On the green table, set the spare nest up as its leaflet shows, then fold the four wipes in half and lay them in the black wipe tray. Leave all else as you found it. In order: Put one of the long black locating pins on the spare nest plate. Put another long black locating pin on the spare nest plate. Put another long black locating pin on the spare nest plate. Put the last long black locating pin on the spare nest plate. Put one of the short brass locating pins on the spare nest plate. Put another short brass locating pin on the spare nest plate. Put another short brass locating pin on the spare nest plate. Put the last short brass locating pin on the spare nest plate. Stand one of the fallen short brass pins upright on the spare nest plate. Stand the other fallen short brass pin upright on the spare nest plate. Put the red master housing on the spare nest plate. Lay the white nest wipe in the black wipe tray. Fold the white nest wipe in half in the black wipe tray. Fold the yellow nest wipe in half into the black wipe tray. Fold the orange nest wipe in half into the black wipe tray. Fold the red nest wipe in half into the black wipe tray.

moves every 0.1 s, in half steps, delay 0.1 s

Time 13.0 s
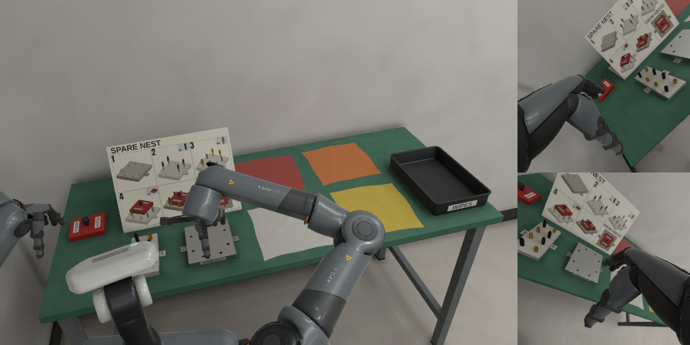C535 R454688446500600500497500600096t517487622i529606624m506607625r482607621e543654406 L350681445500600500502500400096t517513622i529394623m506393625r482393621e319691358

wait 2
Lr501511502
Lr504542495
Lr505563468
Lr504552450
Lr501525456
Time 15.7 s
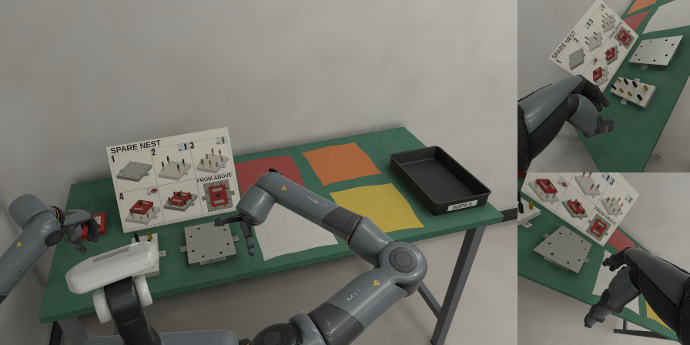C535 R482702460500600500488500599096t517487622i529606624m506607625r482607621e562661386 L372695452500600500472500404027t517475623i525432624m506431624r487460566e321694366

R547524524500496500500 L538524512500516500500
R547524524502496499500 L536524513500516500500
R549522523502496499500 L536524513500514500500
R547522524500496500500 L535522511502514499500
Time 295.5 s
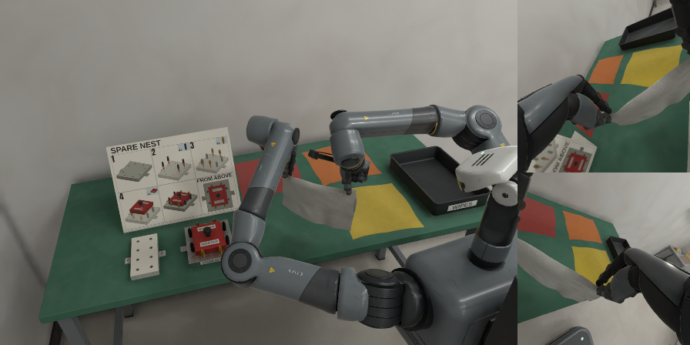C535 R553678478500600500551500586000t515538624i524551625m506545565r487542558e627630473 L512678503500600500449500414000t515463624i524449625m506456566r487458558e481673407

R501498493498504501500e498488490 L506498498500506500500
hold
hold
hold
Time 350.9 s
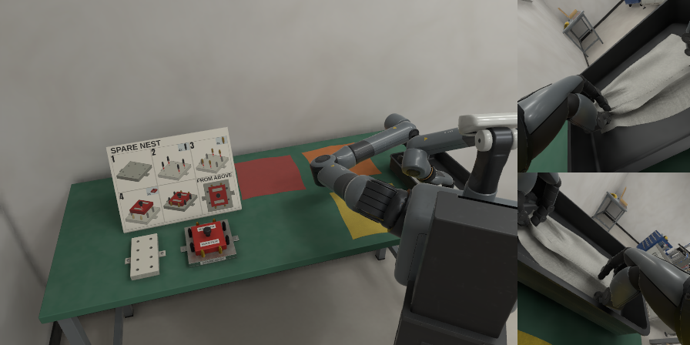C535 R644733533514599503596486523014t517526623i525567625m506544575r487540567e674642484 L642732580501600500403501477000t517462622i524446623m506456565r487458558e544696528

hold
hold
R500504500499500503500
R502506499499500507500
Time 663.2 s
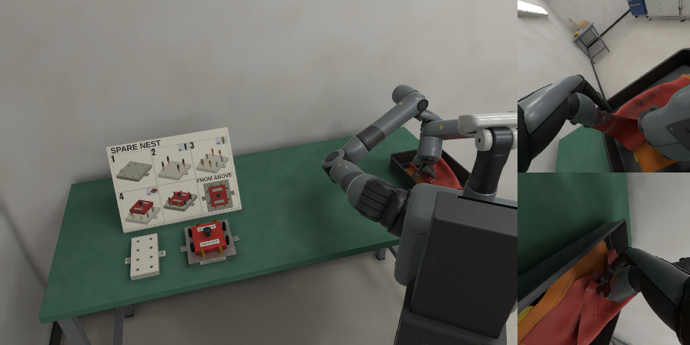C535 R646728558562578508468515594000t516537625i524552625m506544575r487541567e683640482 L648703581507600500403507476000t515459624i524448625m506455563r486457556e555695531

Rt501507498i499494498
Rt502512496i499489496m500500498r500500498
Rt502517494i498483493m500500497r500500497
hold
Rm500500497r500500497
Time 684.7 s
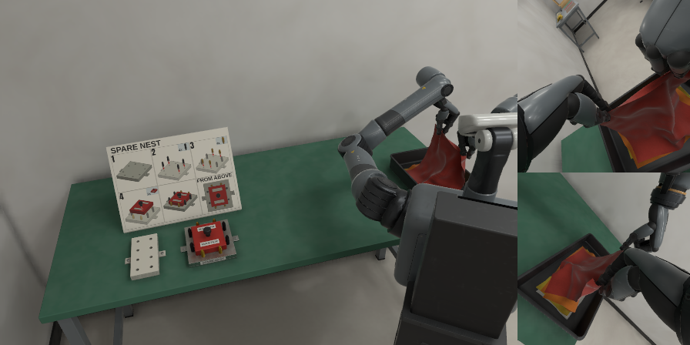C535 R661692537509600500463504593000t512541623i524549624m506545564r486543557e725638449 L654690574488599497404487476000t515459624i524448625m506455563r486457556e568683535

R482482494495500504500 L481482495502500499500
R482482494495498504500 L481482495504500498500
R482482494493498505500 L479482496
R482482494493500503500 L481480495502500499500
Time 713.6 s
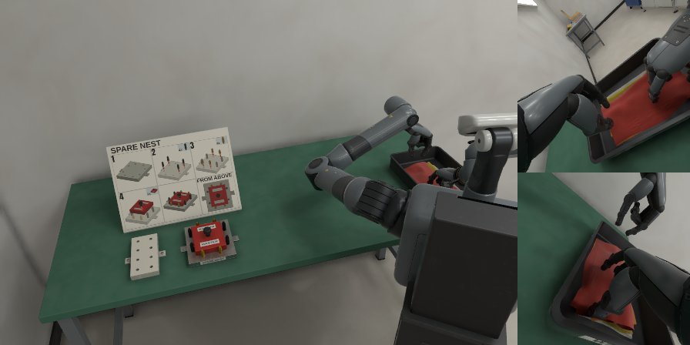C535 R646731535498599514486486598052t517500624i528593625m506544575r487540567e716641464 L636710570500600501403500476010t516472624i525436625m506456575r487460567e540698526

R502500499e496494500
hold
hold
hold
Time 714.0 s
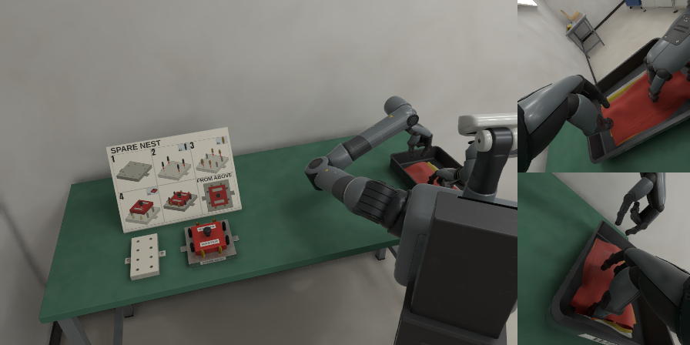C535 R646731535498599514486486598052t517500624i528593625m506544575r487540567e715641464 L635710570500600501403500476010t516472624i525436625m506456575r487460567e540698526

R500496500 L500498500
R500494500 L500496500
R501488502 L500494500
R499484503 L501492502
R499478503 L501490502
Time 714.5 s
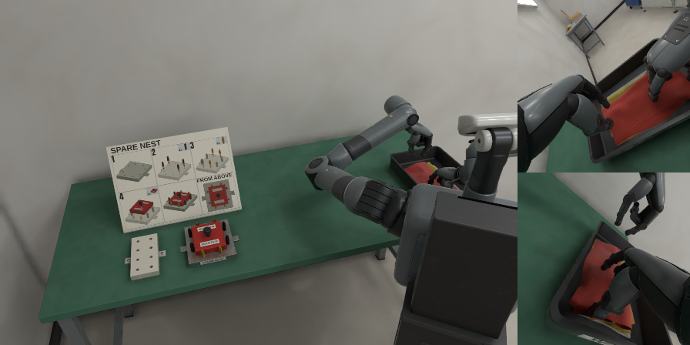C535 R646730535498599514486486598052t517500624i528593625m506544575r487540567e716640463 L635710570500600501403500476010t516472624i525436625m506456575r487460567e540697526

R499474503 L500488500
R501470502 L500484500
R501468502 L498482501
R500478500 L498488501
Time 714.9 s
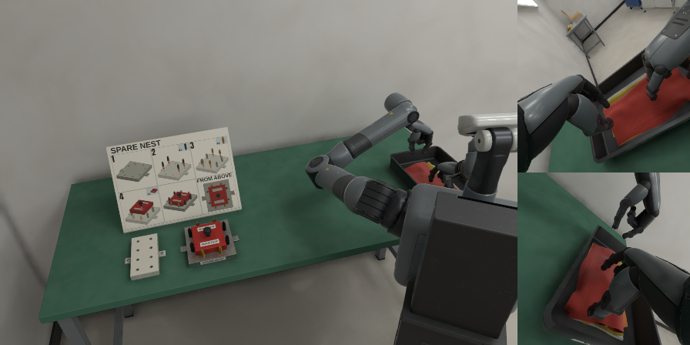C535 R646723536498599514486486598052t517500624i528593625m506544575r487540567e716637460 L636706570500600501403500476010t516472624i525436625m506456575r487460567e541696527

L500496500
hold
hold
R500482500t500497500i500503500 L500490500t500502500i500498500
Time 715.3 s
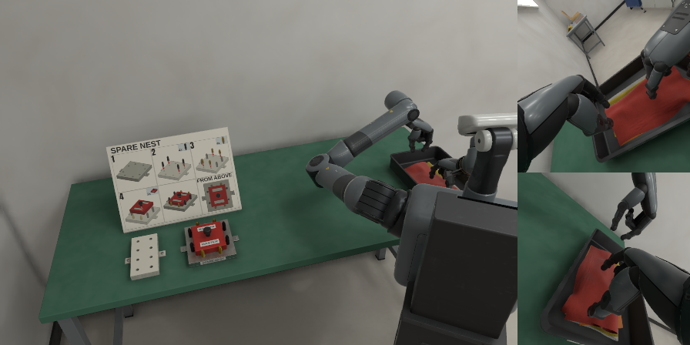C535 R646722536498599514486486598052t517500624i528593625m506544575r487540567e716636460 L635705571500600501403500476010t516472624i525436625m506456575r487460567e541696527

R500464500t500492500i501508500 L500480500t501507500i501492500
R500456500t500488498i501512499 L500476500t500513500i501487500
R502458499500502500500 L499476498t500516500i501484500
R504458498 L497474499t500518500i502483500
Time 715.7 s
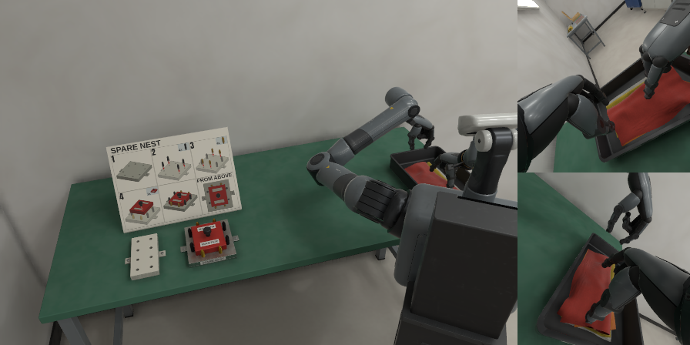C535 R646714536498599514486486598067t517490623i529603624m506544575r487540567e716634457 L635702571500600501403500476024t517481624i526426625m506456575r487460567e542694527

R504458498 L496476500t500518500i502483500
R507460495500502500500 L496476500499500498500t500518500i502482500
R508460494 L495476498501498497500t500518498i502483498
R509458492500502500500e504484474 L494474496501498497500i501489498
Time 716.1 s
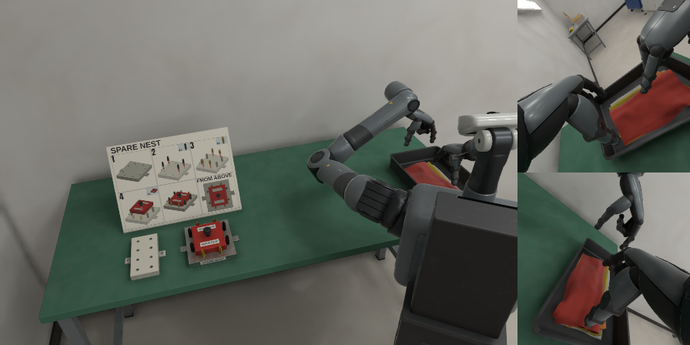C535 R647704535498599514488486598071t517487622i529605624m506544575r487540567e718631452 L634696570501600501403501475062t516507624i528400625m506456575r487460567e542692528

R511458491 L492474497500500496500
R511460491500502500500 L492474497500500496500
R513462490500504500500 L491476495501498497500
R515462489500504500500 L490476498503498497500
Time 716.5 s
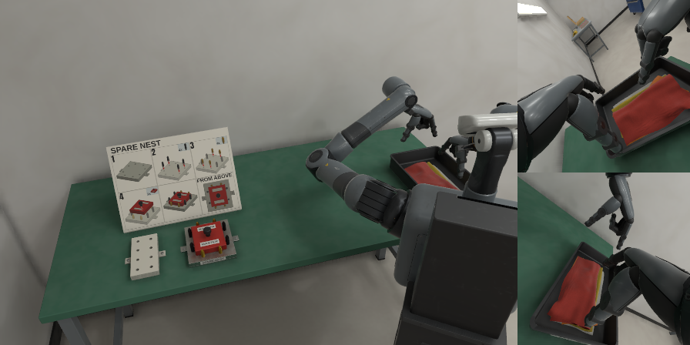C535 R650695533498599514490486598071t517487622i529605624m506544575r487540567e720629446 L633690570504600501403504475071t517512622i529395624m506456575r487460567e541690528

R514466487500504500500 L490478496502498495500
R512470488 L491480495500498496500
R509474492500502500500 L494482496
R508480494 L495486498501498497500
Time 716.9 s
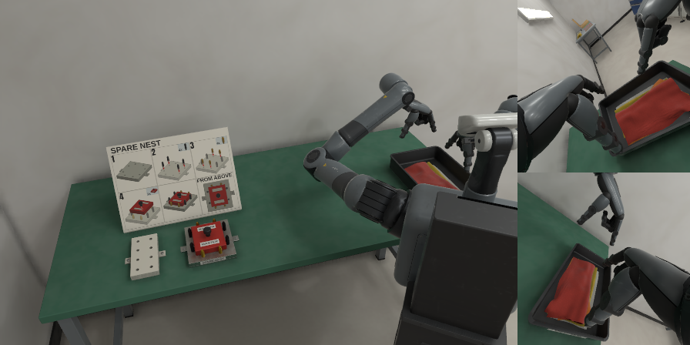C535 R652689530498599514492486599071t517487622i529605624m506544575r487540567e721628442 L631686569507600502404507474071t517513622i529395624m506456575r487460567e539690527

R508486494500502500500 L496490500
R505490496 L497492499499500498500
R503492497 L497494499
hold
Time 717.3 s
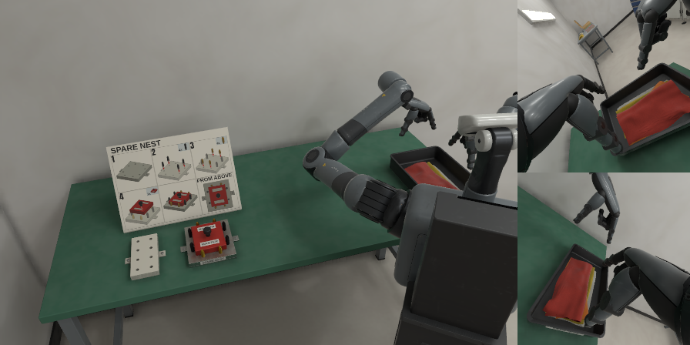C535 R654686529499599514493485599071t517487622i529605624m506544575r487540567e722628439 L630684569508600502404509473071t517513622i529395624m506456575r487460567e539689527

L500500500
hold
hold
hold
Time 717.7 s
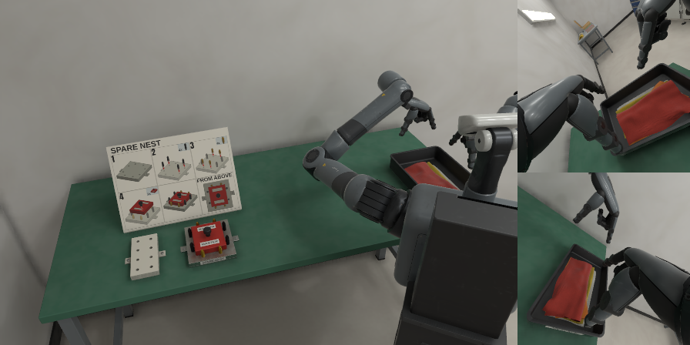C535 R654686529499599514493486599071t517487622i529605624m506544575r487540567e722628439 L630684569508600502404509473071t517513622i529395624m506456575r487460567e538689527

hold
hold
hold
hold
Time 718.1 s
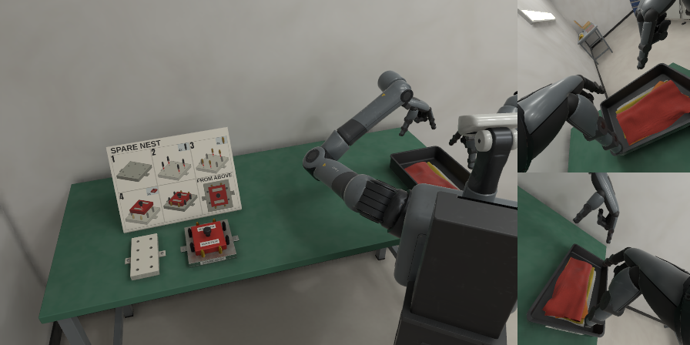C535 R654686529499599514493486599071t517487622i529605624m506544575r487540567e722628439 L630684569508600502404509473071t517513622i529395624m506456575r487460567e539689527

hold
hold
hold
hold
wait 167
done
